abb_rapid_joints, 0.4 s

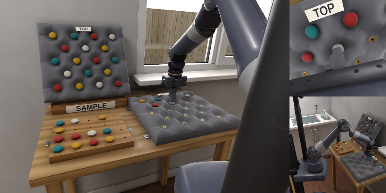R joints -12 54 66 0 59 -10, 603 117 31, 0 1 -100, 37 -93 0, 0. Torso joints 542. Base. Camera -195 273 359, 93 -2 -37, -1 -100 5
MoveAbsJ [-12.0,54.3,65.9,0.4,59.4,-9.6], vmax, fine, tool0;
g_MoveTo 0.0;
Set_torso [541.9];
Set_base [0.0,0.0,0.0];

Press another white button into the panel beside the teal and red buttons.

MoveAbsJ [-12.2,52.9,66.0,0.3,60.7,-9.5], vmax, fine, tool0;
g_MoveTo 40.0;
Set_base [0.1,-0.1,0.0];
